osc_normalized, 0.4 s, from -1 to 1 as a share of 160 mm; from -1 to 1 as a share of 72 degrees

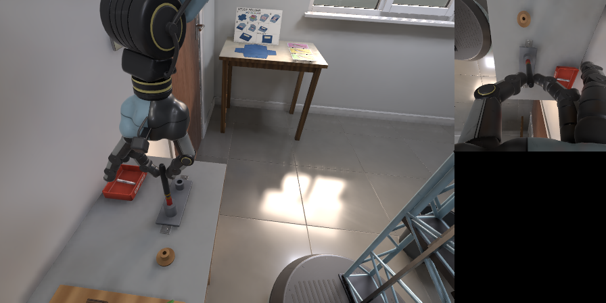R 649 -138 1012, 5 0 -100, 99 -13 5, 9, tips 0 -18 176, 30 99 175, 0 15 178, -30 94 176. Camera 551 212 1353, -8 -76 -64, -100 7 4

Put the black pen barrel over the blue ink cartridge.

[-0.003, 0.005, -0.050, -0.009, -0.001, 0.179, 1.00, 0.000, 0.000, 0.000, 0.000, 0.000, 0.000, 0.000, 0.000, 0.000, 0.000, 0.000, 0.000]
